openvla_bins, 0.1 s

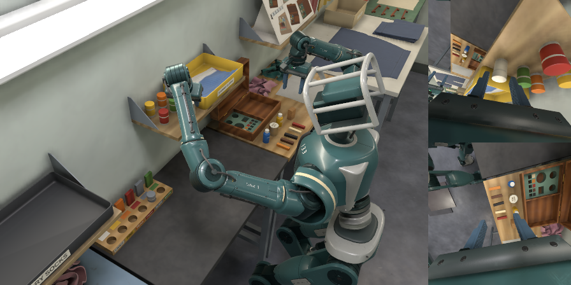R 322 -223 1622, 0 76 65, -85 -34 40, 58. L -84 -137 1337, 11 27 96, -98 -13 15, 44. Base. Camera 1958, 0 -76 -65

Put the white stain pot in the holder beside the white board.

128 128 128 128 128 128 135 129 129 132 128 128 128 102 128 128 128
